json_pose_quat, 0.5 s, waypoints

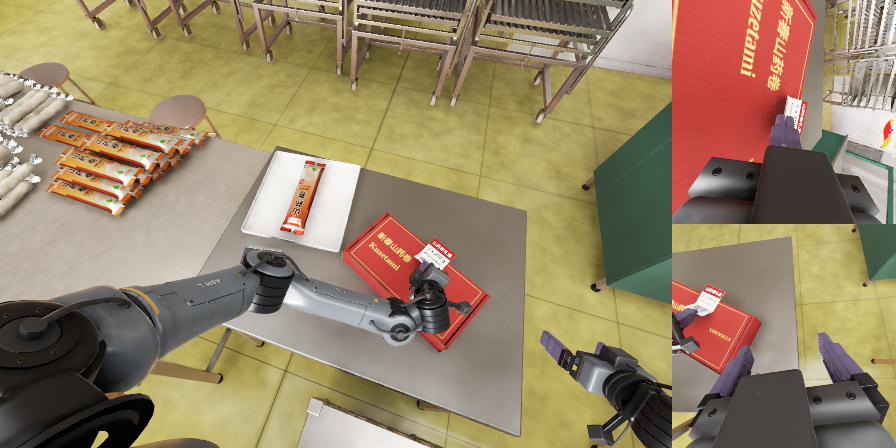R 604 -237 1031, 55 33 -77, 51 -86 0, 94. L 609 79 901, 69 34 -64, 68 -3 73, 0. Base. Head 43 60. Camera 210 46 1670, 37 35 -86, 68 -73 0
{"right": {"position": [0.604, -0.237, 1.031], "rotation": [0.089, -0.907, -0.249, -0.328], "gripper": 0.094}, "left": {"position": [0.609, 0.079, 0.901], "rotation": [0.163, 0.600, 0.676, 0.395], "gripper": 0.000}, "base": [0.000, 0.000, 0.000], "head": [0.750, 1.039]}

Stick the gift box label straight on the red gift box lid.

{"right": {"position": [0.602, -0.237, 1.031], "rotation": [0.089, -0.907, -0.249, -0.327]}, "left": {"position": [0.577, 0.081, 0.882], "rotation": [0.158, 0.605, 0.673, 0.396]}}
